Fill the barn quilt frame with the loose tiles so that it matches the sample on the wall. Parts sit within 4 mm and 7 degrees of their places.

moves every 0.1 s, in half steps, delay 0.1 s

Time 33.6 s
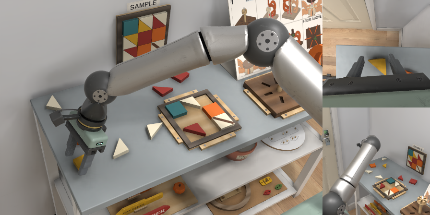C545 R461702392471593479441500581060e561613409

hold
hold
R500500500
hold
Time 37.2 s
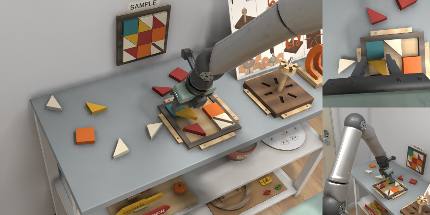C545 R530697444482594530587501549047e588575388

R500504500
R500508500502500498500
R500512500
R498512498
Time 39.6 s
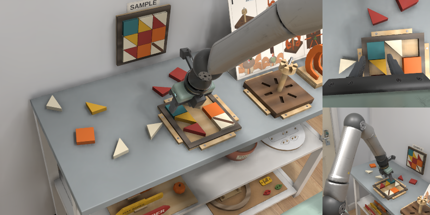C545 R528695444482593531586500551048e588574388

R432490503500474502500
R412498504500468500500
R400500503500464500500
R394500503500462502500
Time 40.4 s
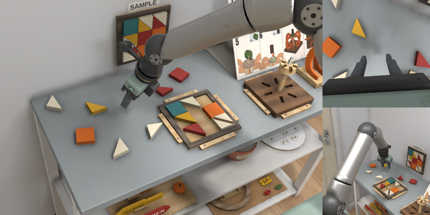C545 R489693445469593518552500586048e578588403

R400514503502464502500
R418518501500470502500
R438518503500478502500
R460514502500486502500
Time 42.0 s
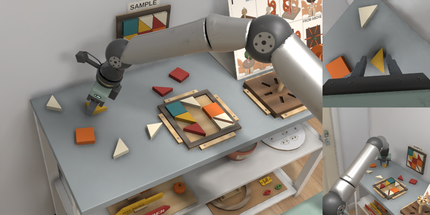C545 R464704445464593509524500597048e564613413

hold
R500500500500500502482
hold
hold
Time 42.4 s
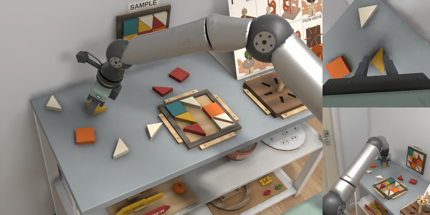C545 R464704445463592509524500597034e564613413

hold
R500490500
R500474500500500500494
R504460500
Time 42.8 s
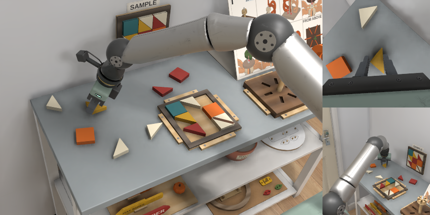C545 R464702445463592509524500597034e565612413

R510456501
R526462501500502498500
R551478503498502496500
R573492504497500494500
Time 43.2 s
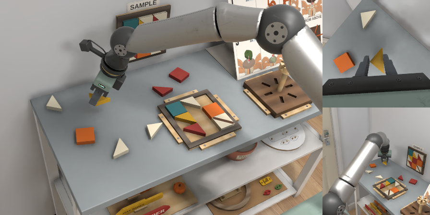C545 R469694445463593509525500597034e568606412

R589498504495500494500
R597500504495502492500
R599500505495502492500
R597502506495500492500
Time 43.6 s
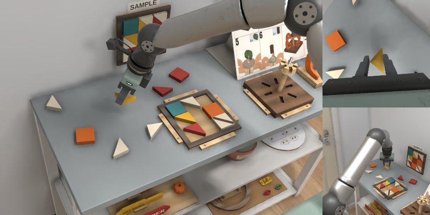C545 R491693447468595507526502597034e583593414

R599502505495500492500e563466509
R599502503495502494500
R597502506495502494500
R595502506495500492500
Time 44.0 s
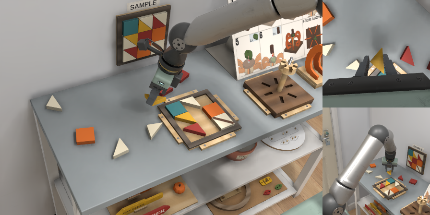C545 R510694448471596505527503596034e593587415

R595506506495500492500
R585508503497502494500
R569510503497502494500
R547508503498500496500
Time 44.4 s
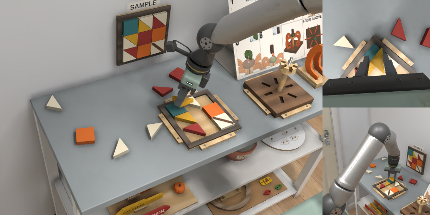C545 R529695449476597503528504596034e605581414

R526506503
R512504501
hold
hold
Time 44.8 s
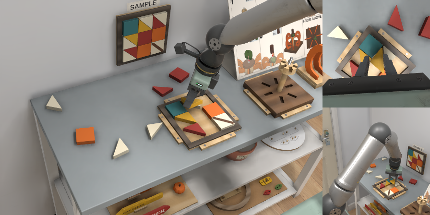C545 R535696449477597502528505596034e608580414

hold
R500502500
R500504502498500498500
R500508502
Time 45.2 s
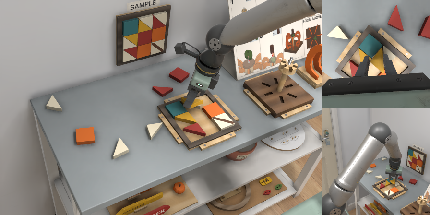C545 R535697450478597501528505596034e608581415

R500510502
R498508502
R494506505
R492504505502500504500
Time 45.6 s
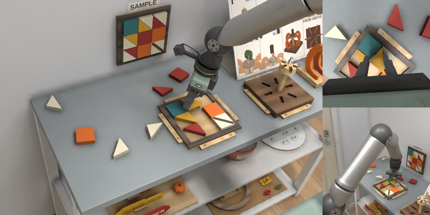C545 R534698450478597501528506596034e607582416

R496504502507500509500
R502504500509500513500
R504506498510500515500
R504508498510500515500
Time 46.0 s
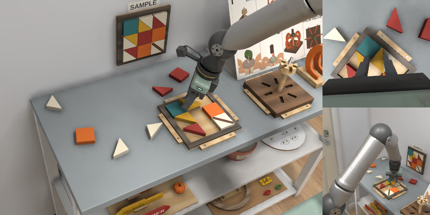C545 R534699450471595506527503596034e608581416

R502506498509500513500
R502506500
hold
hold
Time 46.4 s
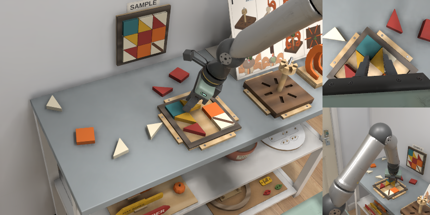C545 R534701450464593510527500596034e610580415

R498500500500500500510
R498502500500500500506
hold
hold
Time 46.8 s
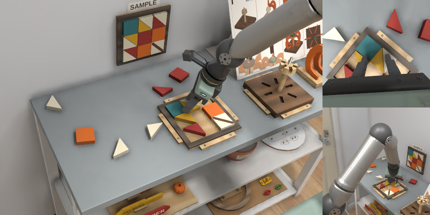C545 R534701450464593510527500596040e610580415

hold
hold
R500486500
R500474500
